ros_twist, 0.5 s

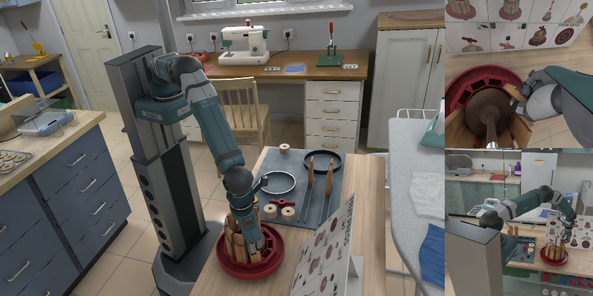R 580 -268 934, -49 35 -80, 65 -47 -60, 0, tips 22 55 118, 23 66 93, 5 69 99. Base. Camera 1039 -834 1699, -57 63 -53, 79 59 -14

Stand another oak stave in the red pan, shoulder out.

twist: {linear: {x: 0.009, y: 0.005, z: -0.032}, angular: {x: 0.00, y: -0.01, z: 0.00}}
gripper: {position: 0.000}
thumb: {thumb_x: 0.000, thumb_y: 0.000, thumb_z: 0.000}
index: {index_x: 0.000, index_y: 0.000, index_z: 0.000}
middle: {middle_x: 0.000, middle_y: 0.000, middle_z: 0.000}
cmd_vel: {linear: {x: 0.000, y: 0.000}, angular: {z: 0.000}}
